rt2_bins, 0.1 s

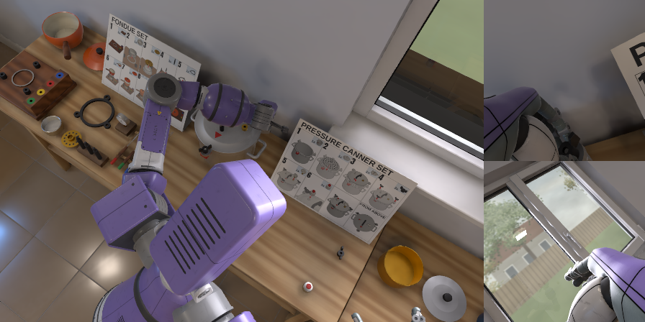R 358 -301 512, 51 86 -7, 84 -47 27, 96, tips 15 -12 123, 21 106 124, 4 106 125, -13 107 122. L 556 349 188, 0 1 -100, -77 -64 0, 13, tips 16 -32 124, 23 -60 126, 5 -59 125, -10 -41 58. Base. Camera 46 -172 1335, 28 35 -90, 84 -54 5

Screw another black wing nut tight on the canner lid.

0 128 128 128 128 128 128 0 128 128 128 128 128 128 128 128 128 128 128 128 128 129 128 128 128 98 255 128 129 129 128 127 129 127 127 129 128 127 127 128 128 128
